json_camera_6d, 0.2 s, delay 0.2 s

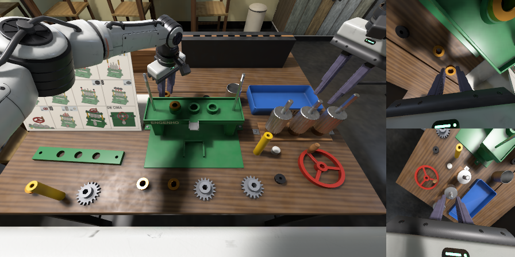R 368 -94 457, 0 58 82, -50 -71 50, 32. L -109 -143 667, -17 44 88, -65 63 -43, 33. Base. Head 0 55. Camera 510, 0 -57 -82
{"right": {"position": [0.368, -0.094, 0.457], "rotation": [-0.864, 0.410, -0.293, -0.504, -0.706, 0.497], "gripper": 0.032}, "left": {"position": [-0.109, -0.143, 0.667], "rotation": [0.743, 0.646, -0.174, -0.646, 0.627, -0.435], "gripper": 0.033}, "base": [0.000, 0.000, 0.000], "head": [0.000, 0.961]}

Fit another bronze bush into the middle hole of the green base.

{"right": {"position": [0.368, -0.094, 0.457], "rotation": [-0.864, 0.410, -0.293, -0.504, -0.707, 0.497], "gripper": 0.032}, "left": {"position": [-0.070, -0.153, 0.569], "rotation": [0.743, 0.646, -0.176, -0.647, 0.625, -0.435], "gripper": 0.000}, "base": [0.000, 0.000, 0.000], "head": [0.001, 0.960]}
